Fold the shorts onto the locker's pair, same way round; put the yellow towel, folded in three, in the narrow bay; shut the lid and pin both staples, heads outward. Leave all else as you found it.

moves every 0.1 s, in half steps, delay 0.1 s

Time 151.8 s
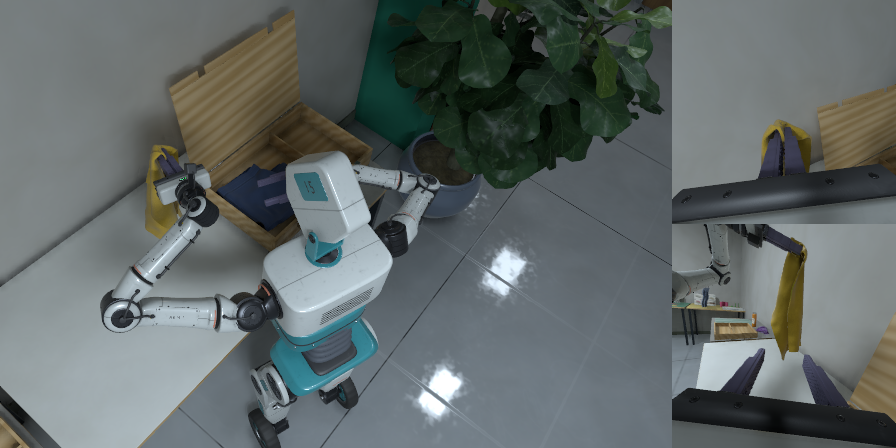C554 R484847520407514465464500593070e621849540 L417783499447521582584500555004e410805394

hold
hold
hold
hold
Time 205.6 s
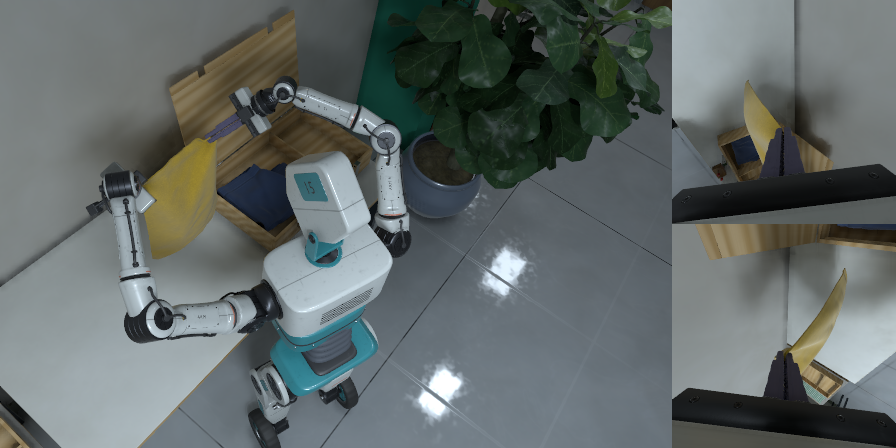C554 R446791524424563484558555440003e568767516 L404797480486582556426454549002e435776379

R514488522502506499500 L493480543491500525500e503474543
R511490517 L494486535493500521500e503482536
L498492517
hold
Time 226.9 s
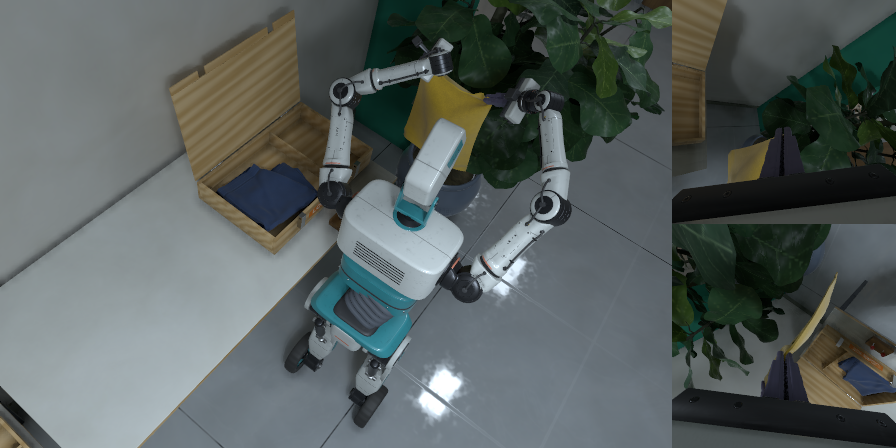C554 R656781583469564570458557430003e677768468 L609781626505557582546425548002e541783573

L499504508 B511500544
R498502504 L498502504 B513500554
L499498498500498500500 B515501562
L496498498 B517501568
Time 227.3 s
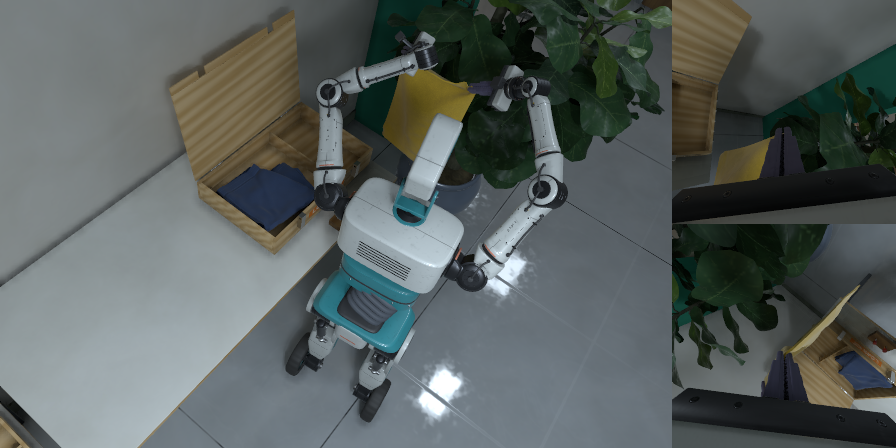C554 R641781597459564565469557424003e678768488 L588781633493557582538425555002e527783569

B518501572
R498502501 L498502501 B518501574
B517501573
B516501570
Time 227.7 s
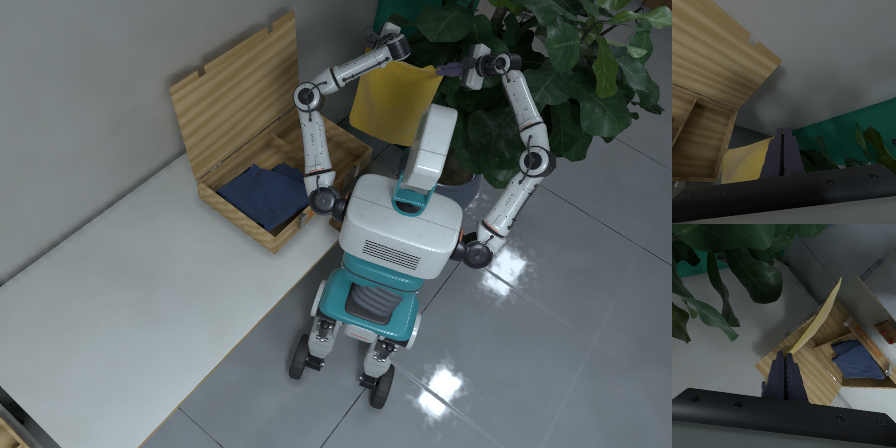C554 R614782614446564554486557419003e674768516 L554781637475557578525425562002e509783561

B515501564
B514501557
B512501548
R502498499 L503500500 B509500537
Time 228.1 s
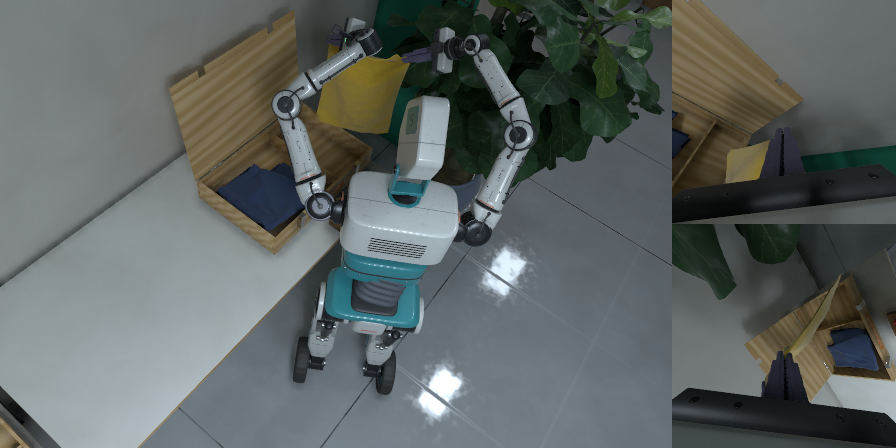C554 R588781623436564543502557418003e667768537 L525781634460557572513425565002e496783552

R503498498 B506500525
L504498499 B503500513
R506498501 L504498499
R503500500
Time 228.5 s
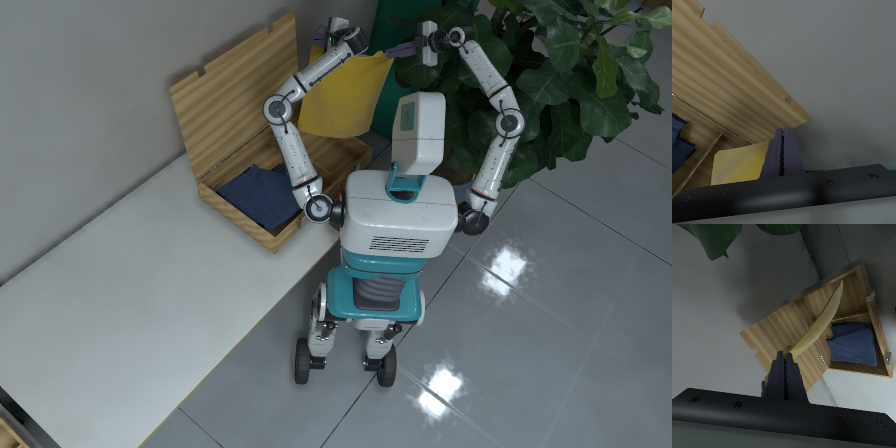C554 R579781625434564539508557418003e664768543 L515781632456557569508426566002e493783549

hold
hold
hold
L500500500
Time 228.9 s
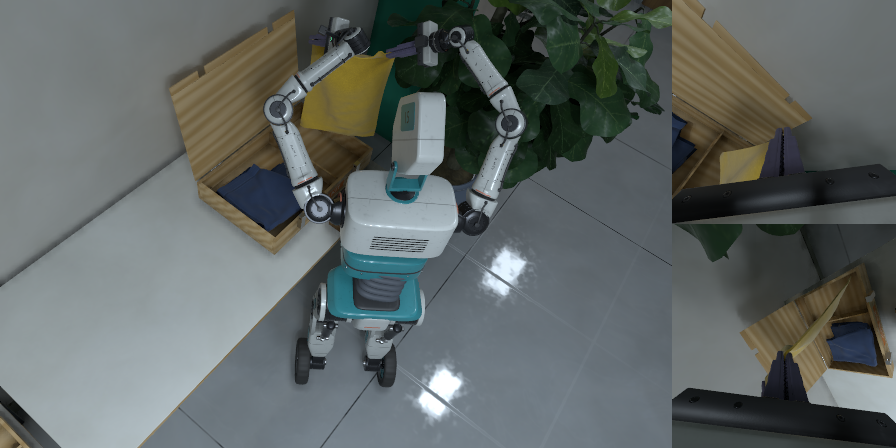C554 R579781625434564539507557418003e665768543 L516781632456557569508426566002e493783549

hold
hold
hold
hold
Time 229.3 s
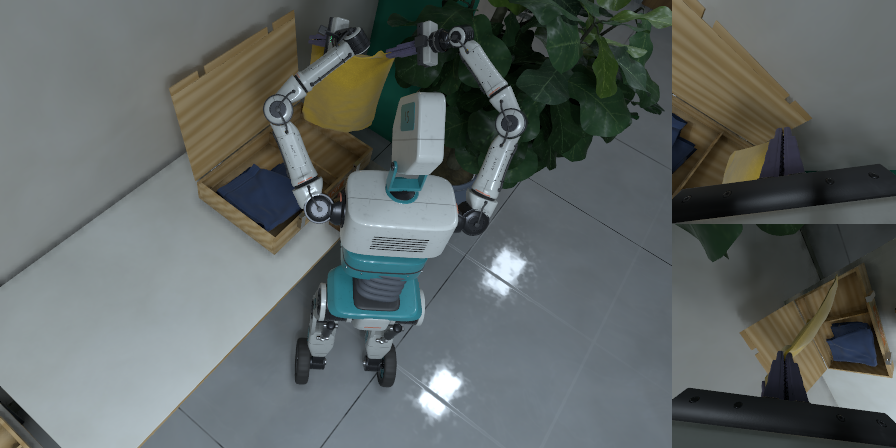C554 R579781625434564539507557418003e665768543 L516781632456557569508425566002e493783549

hold
hold
hold
hold
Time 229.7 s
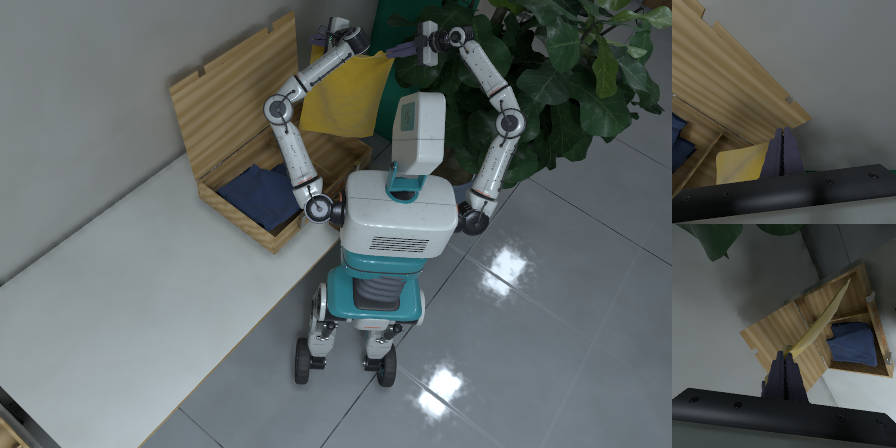C554 R579781625434564539507557418003e665768543 L516781632456557569508426566002e493783549

hold
hold
hold
hold
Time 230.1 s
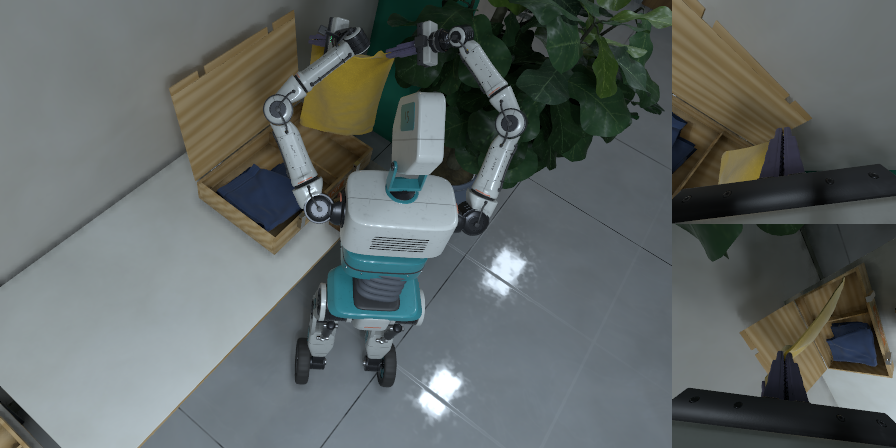C554 R579781625434564539507557418003e665768543 L516781632456557569508426566002e493783549

hold
hold
hold
hold
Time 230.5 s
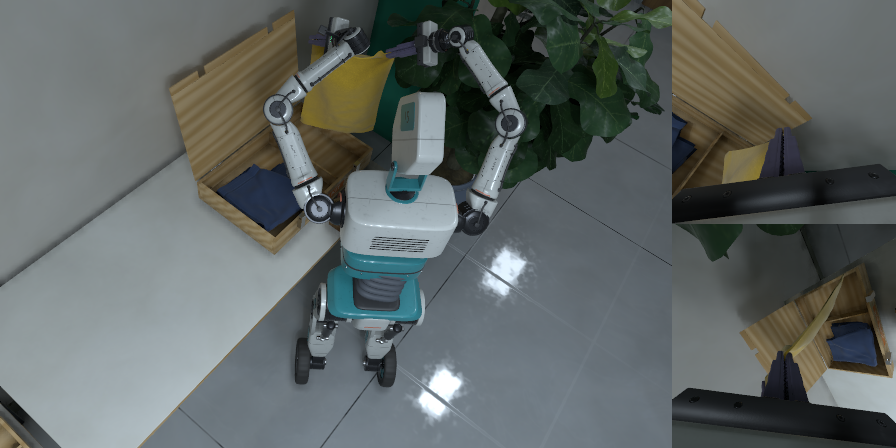C554 R579781625434564539507557418003e665768543 L516781632456557569508426566002e493783549

hold
hold
hold
hold
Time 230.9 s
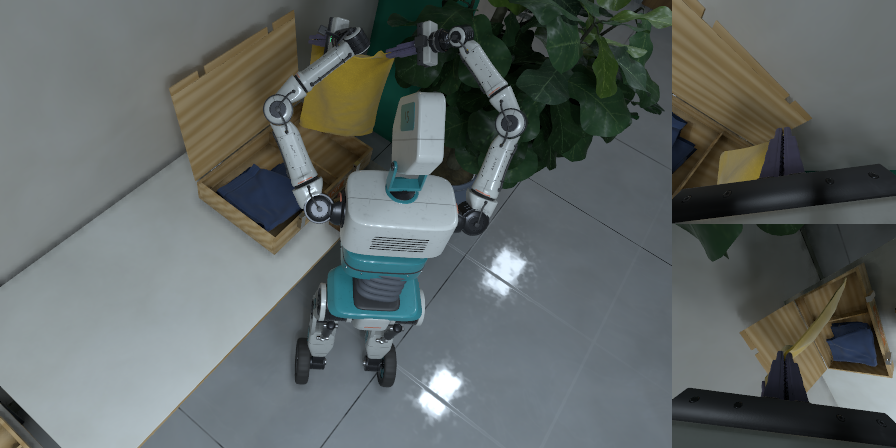C554 R579781625434564539507557418003e665768543 L516781632456557569508426566002e493783549

hold
hold
hold
hold
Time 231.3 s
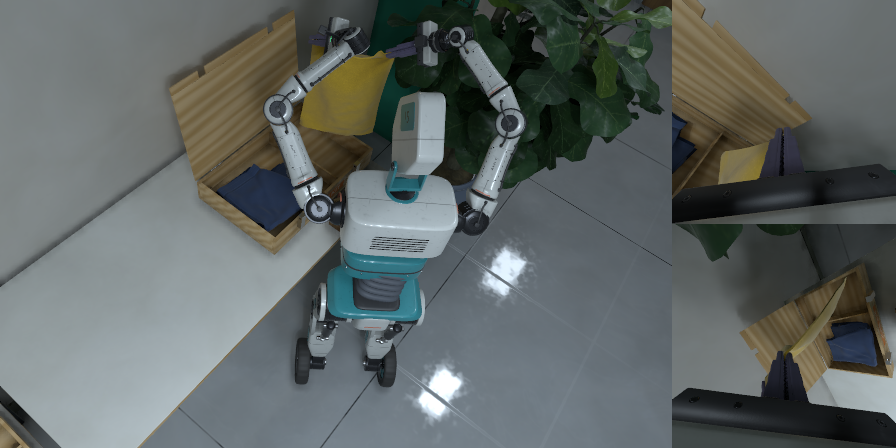C554 R579781625434564539507557418003e665768543 L516781632456557569508426566002e493783549

hold
hold
hold
hold
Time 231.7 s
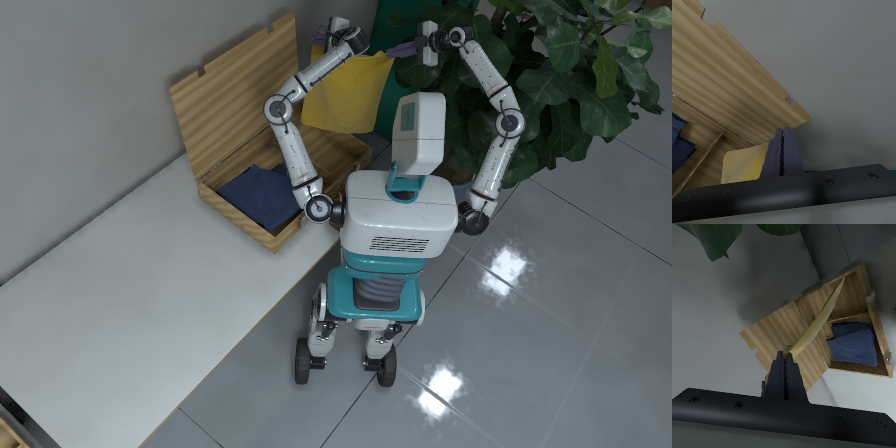C554 R579781625434564539507557418003e665768543 L516781632456557569508426566002e493783549

hold
hold
hold
hold
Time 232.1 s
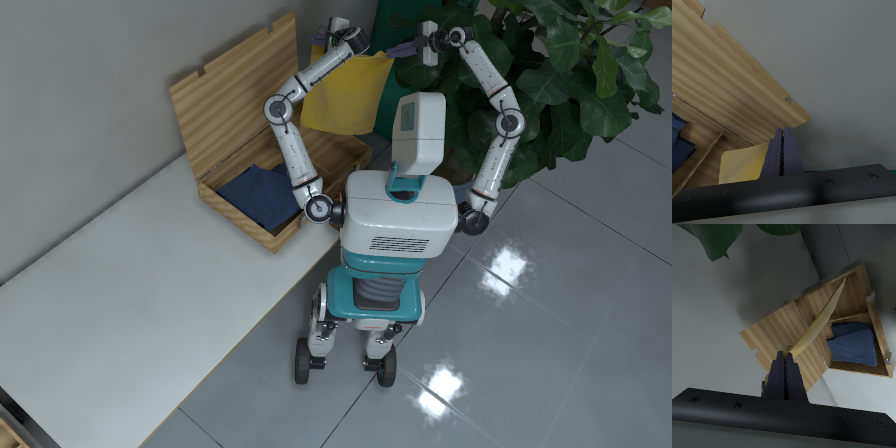C554 R579781625434564539507557418003e665768543 L516781632456557569508426566002e493783549

hold
hold
R496500498500502500500 L498500507500502500500
R490502497498504501500 L494502512498504501500
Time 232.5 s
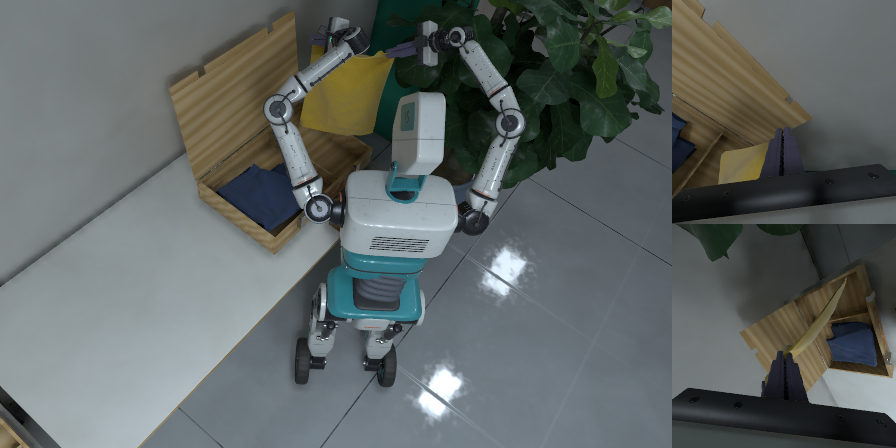C554 R579781625434564539507557418003e664767542 L516781633456557570509426566002e493783549

R483502495497508500500 L492504519497508500500
R481504495497510500500 L491504525496512501500
R479504493496512501500 L490504526496512501500
R479504493496512501500 L490504526498512501500
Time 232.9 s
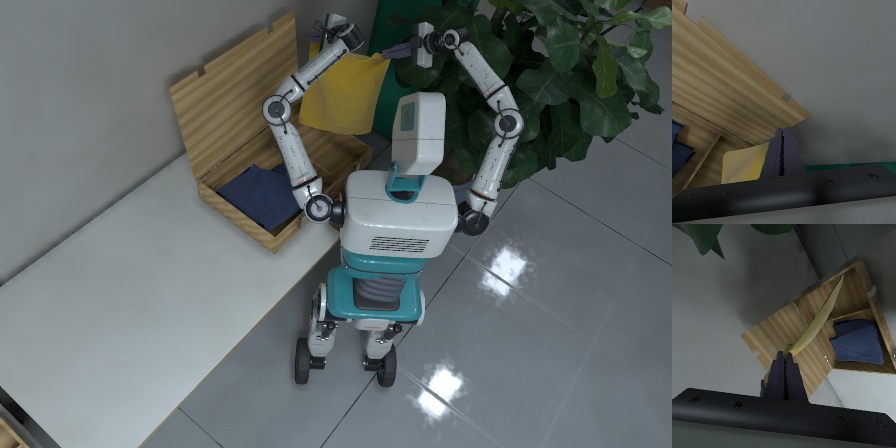C554 R575782624436564543500555417003e662765540 L514782638461559571515428568002e492785550

R481506495496512501500e491496495 L490506526497512502500
R481508495497512502500e495498497 L488508527497512502500
R482508496497512502500e491496495 L491508527497514502500
R481508495496512501500e488494494 L493508526496514501500
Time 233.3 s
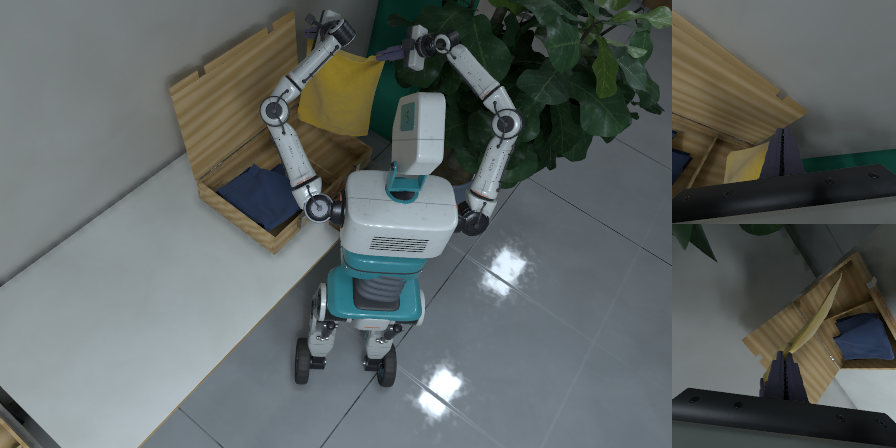C554 R571784623440565547491553416003e659764539 L512784644467560573522430567002e491787551

R481508495494514502500e486494495 L491508525496514501500
R481512495494514502500e484494492 L491512525497514502500
R482512496496514501500e481494489 L491512525495514504500
R483512498497516502500 L493512523495516504500
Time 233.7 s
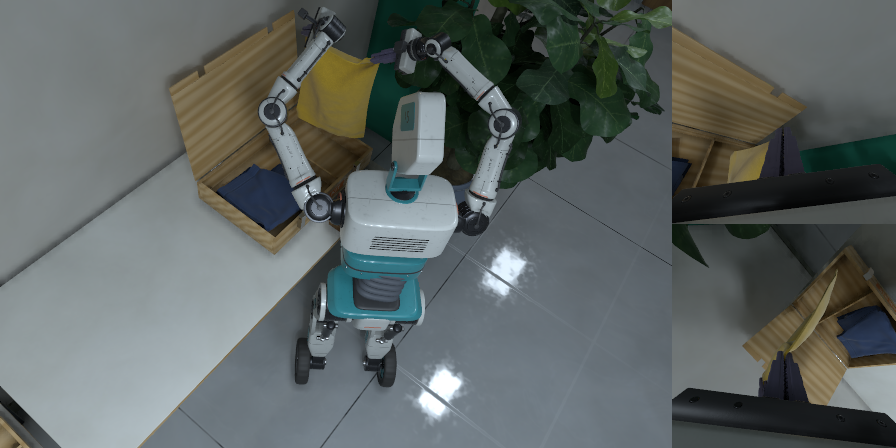C554 R567786622444566550482549415003e656763537 L509786649474562574530433567002e490789552

R485514497495516504500 L494512522497516502500
R486514495494516502500 L494514522497516502500
R488514497494516502500 L496516521494516502500
R492516499496516501500 L496516518494516502500
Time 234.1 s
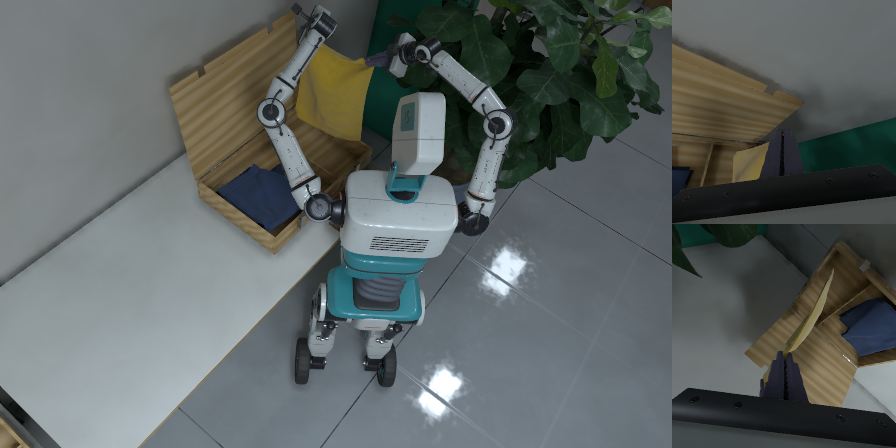C554 R563789621449567554471546416003e651761534 L508789654482564574540435565002e489791553

R494518499496516501500 L500516516495516504500
R494516499496516501500 L501518514497514502500
R497520502494512499500 L503520513494510502500
R497524502496506498500 L503524513494506502500
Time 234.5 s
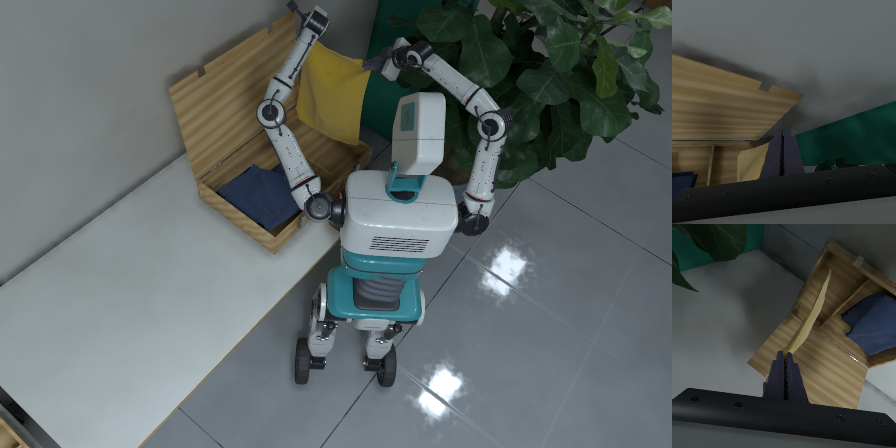C554 R562793621455569557462543418003e646760532 L508793657489567573547439564002e489793555

R500526503496502495500 L506526511494504502500
R501526502496502495500 L505526509494502502500
R498528501496502495500 L503528508
R500530503 L503530508496502501500
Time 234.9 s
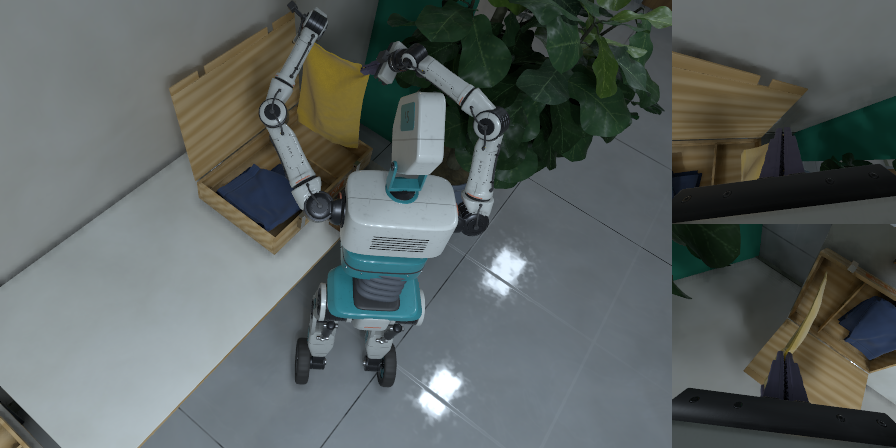C554 R562799621459572556462542418003e644760533 L509799660489570571549442565002e490795556

R500530503498502497500 L502530509494502502500e502502503
R502528503495502497500 L503528508494502502500
R502528503495502497500 L502526503
R502528503498502497500 L502528503496502501500
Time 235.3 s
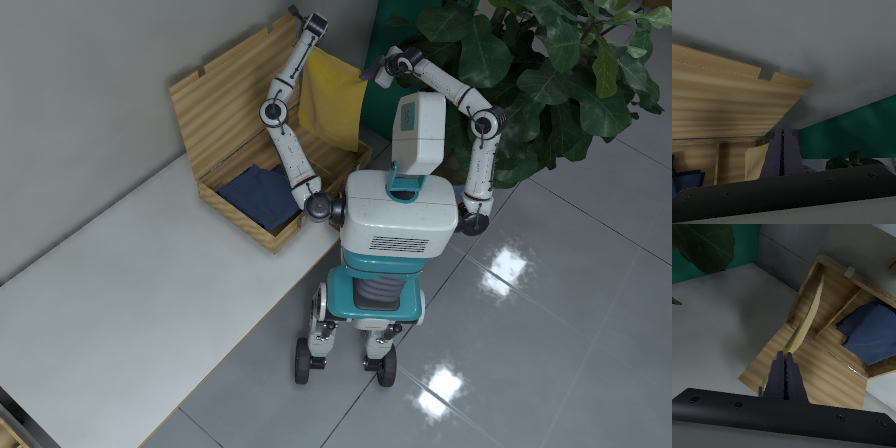C554 R562806622461574554462541417003e643761534 L510806661490572568550445566002e490797557

R502526503498502497500 L501526504
R502520503 L501520502496500501500
R502514503499500498500 L501514502
R501510502499500498500 L501510502498500501500
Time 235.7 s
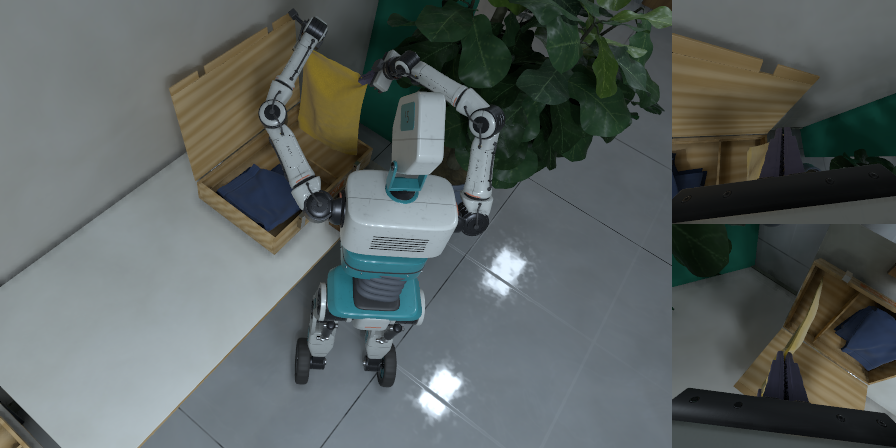C554 R563811623463576554462541417003e642761535 L510811662490574566551447568002e490798558

R500506500 L500506500
hold
hold
hold
hold
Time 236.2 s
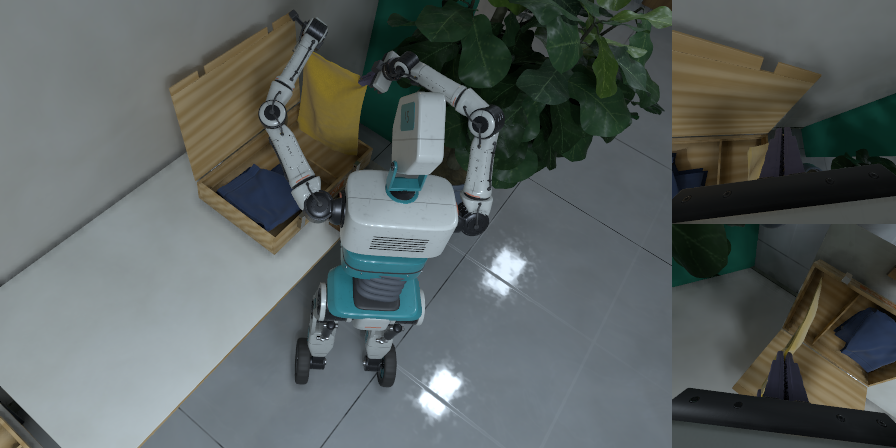C554 R563811623463576553463540417003e642762536 L510811662489574566551447568002e490799558

hold
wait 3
R504500505 L502502506
R507502509 L506504511
R511506517 L511506517
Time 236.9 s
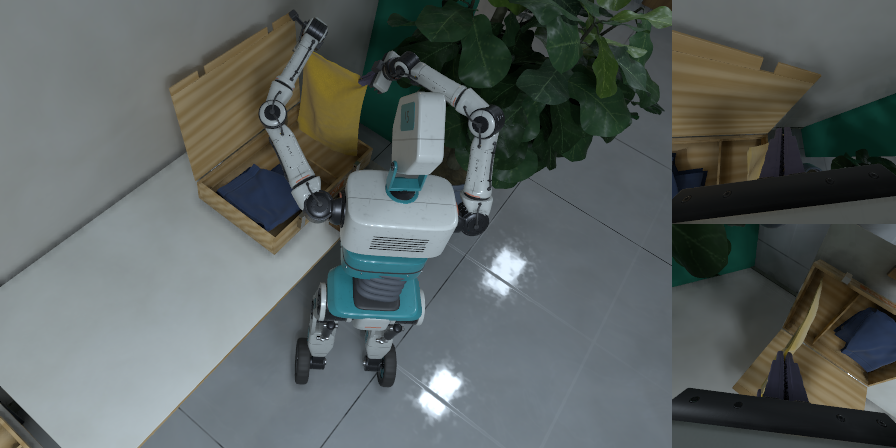C554 R563811624463576553463540417003e642762536 L510812663489574566551447568002e491799559

R513508520 L513506520
R513508520 L513506523503500500500
R512508521 L514506525
R513506523 L513508523
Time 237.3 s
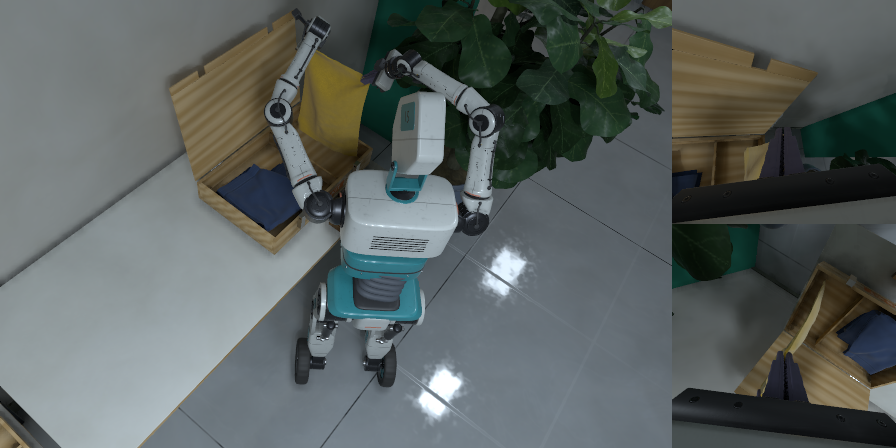C554 R566813628463576553463540416003e643764539 L513813667489574567551446567002e495799562

R514506522 L514508522502500499500
R514506522 L514506522
R513506520 L513506523
R513508520 L513506523
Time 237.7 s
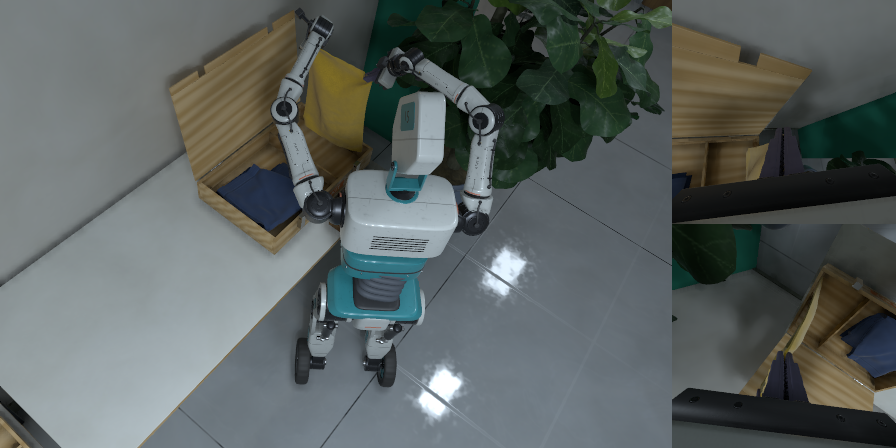C554 R568814633463576553463540416003e644765542 L516814672490573567550445567002e499800564

R512506521 L513506523502500499500
R510506520 L513506520
R510506515 L510506515
R506502511 L507502512
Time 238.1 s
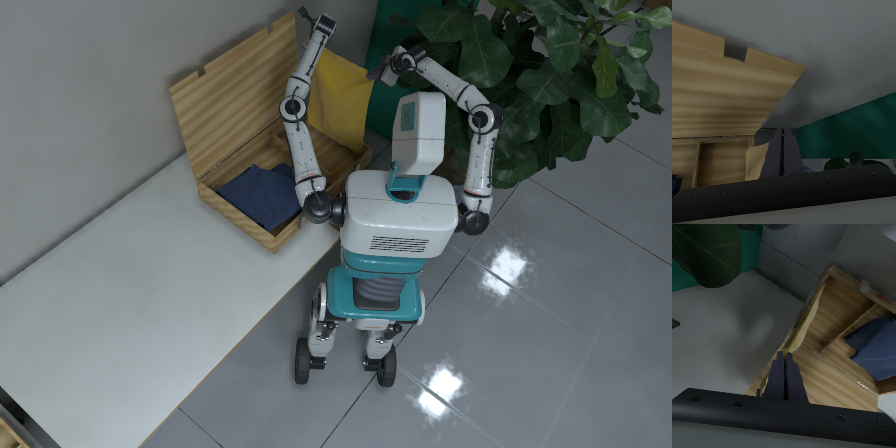C554 R571816638463576553463540416003e645767545 L519816677491573568550445567002e507800567

R505502506 L505500509
hold
hold
hold
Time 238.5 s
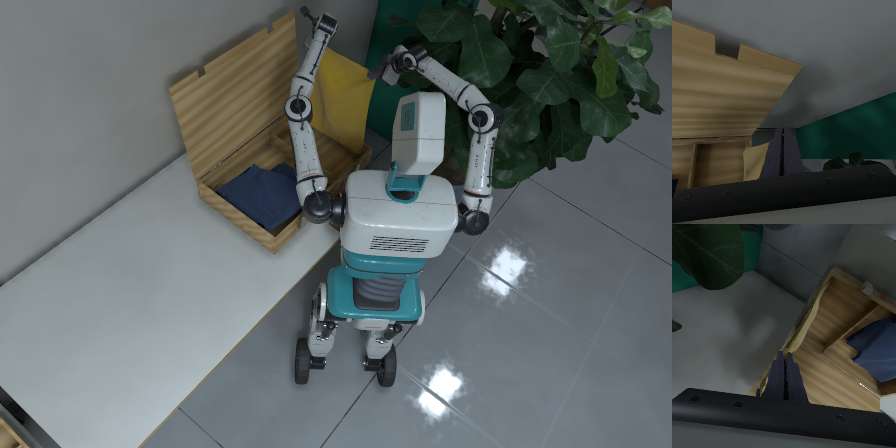C554 R572816639463576553463540417003e646768546 L520816679491573568550444566002e509800568

hold
hold
hold
hold
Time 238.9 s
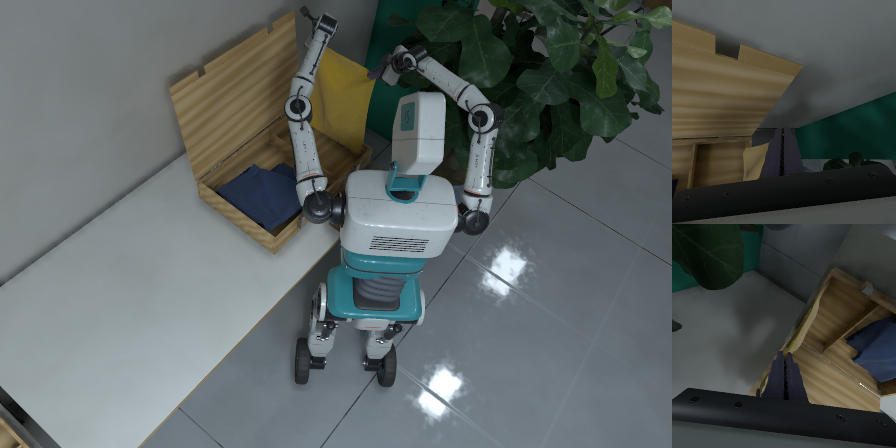C554 R572816639463576553463540417003e646768546 L520816679491573568550444566002e509800568

hold
hold
hold
hold
hold
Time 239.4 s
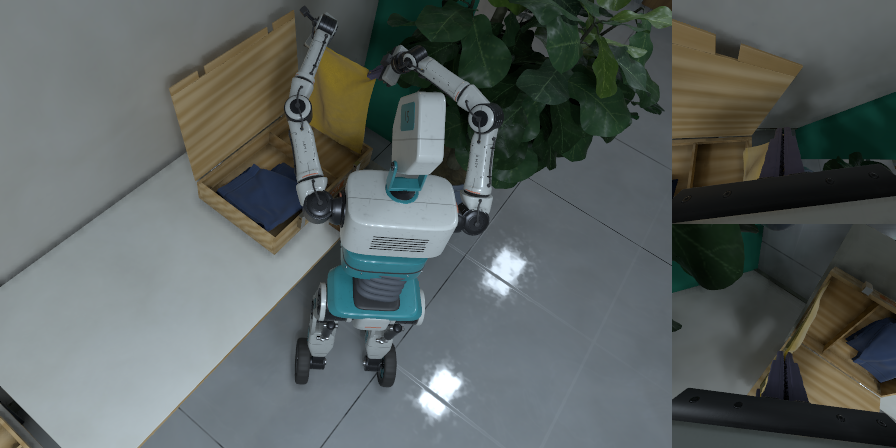C554 R572816639463576553463540417003e646768546 L520816679491573568550444566002e509800568

hold
R496504495 L496504495
R493508491499500498500 L493510491498502501500
R489512486496500498500 L488514484
R485516484 L485518481497502500500
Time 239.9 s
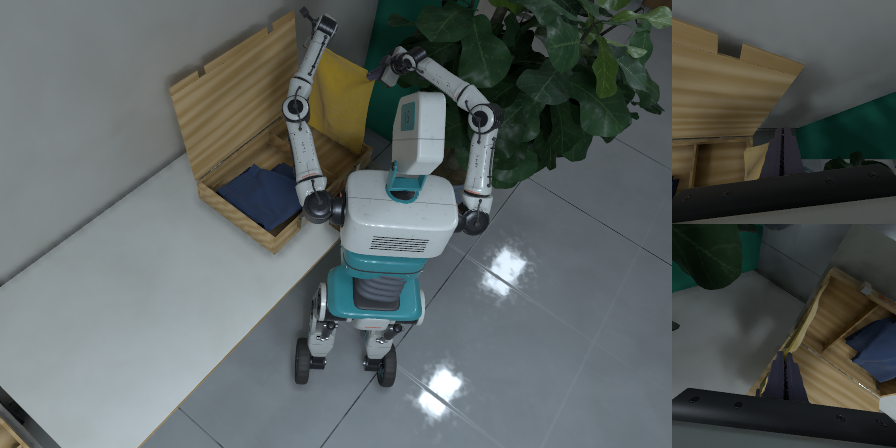C554 R571817638463576553463540416003e645768545 L519817678491573568550445566002e506801567

R484520482497498500500 L485520481
R485520481496498498500 L487520480496502501500e469502486
R487518480 L487520480e469502486
R487518480496500498500 L485518481
